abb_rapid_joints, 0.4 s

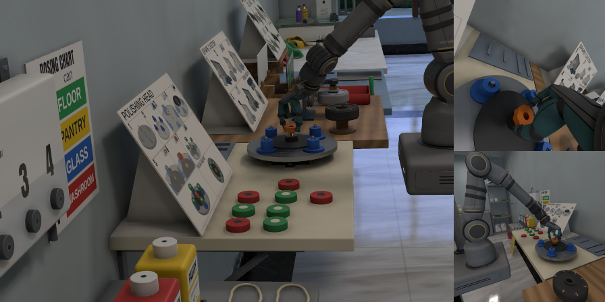R joints -13 6 -10 128 125 -30 -91, 457 -43 85, 0 0 -100, 76 -65 0, 21, tips 13 16 104, 13 62 105, 5 38 53. Torso joints 535. Base. Camera 309 1897 581, 16 -95 -27, -99 -15 -6
MoveAbsJ [-12.5,6.0,-9.7,127.7,124.8,-29.6,-90.8], vmax, fine, tool0;
g_MoveTo 21.5;
Set_thumb [12.7,15.6,104.4];
Set_index [13.0,61.8,105.2];
Set_middle [5.0,37.5,53.1];
Set_torso [534.8];
Set_base [0.0,0.0,0.0];

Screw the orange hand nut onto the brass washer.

MoveAbsJ [-13.0,7.1,-9.7,127.3,124.1,-30.7,-87.6], vmax, fine, tool0;
g_MoveTo 6.5;
Set_thumb [13.1,28.8,102.2];
Set_index [14.1,48.6,102.2];
Set_middle [5.0,37.1,53.3];
Set_base [0.1,-0.2,0.0];
